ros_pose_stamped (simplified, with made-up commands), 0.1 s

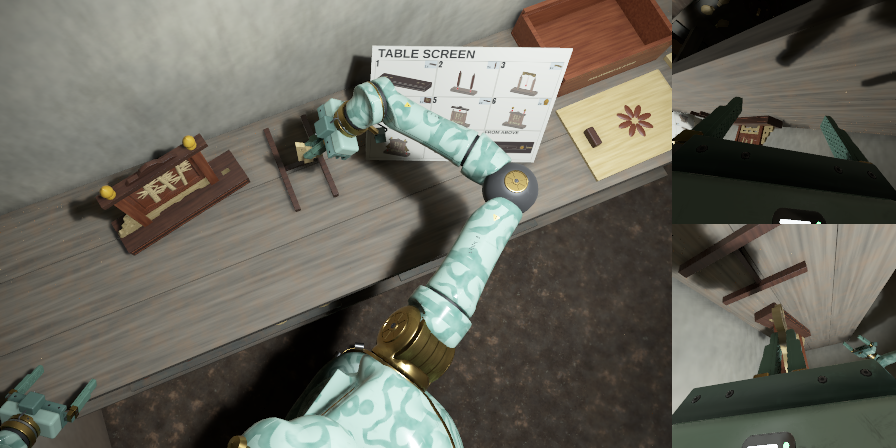R 475 -458 190, 42 49 -76, -75 66 1, 9. L 607 232 72, 28 -65 -71, 92 40 0, 110. Base. Camera 161 -142 1212, 16 -21 -96, -80 -60 0
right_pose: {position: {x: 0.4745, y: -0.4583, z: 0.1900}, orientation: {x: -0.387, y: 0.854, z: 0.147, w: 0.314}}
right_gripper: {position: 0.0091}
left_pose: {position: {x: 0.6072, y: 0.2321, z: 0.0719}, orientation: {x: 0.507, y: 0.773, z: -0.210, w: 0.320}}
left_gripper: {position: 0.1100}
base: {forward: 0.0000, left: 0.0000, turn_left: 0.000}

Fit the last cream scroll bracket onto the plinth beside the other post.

right_pose: {position: {x: 0.4749, y: -0.4578, z: 0.1902}, orientation: {x: -0.387, y: 0.854, z: 0.146, w: 0.314}}
right_gripper: {position: 0.0000}
left_pose: {position: {x: 0.6076, y: 0.2326, z: 0.0713}, orientation: {x: 0.507, y: 0.773, z: -0.210, w: 0.320}}
base: {forward: -0.0068, left: -0.0282, turn_left: 0.091}
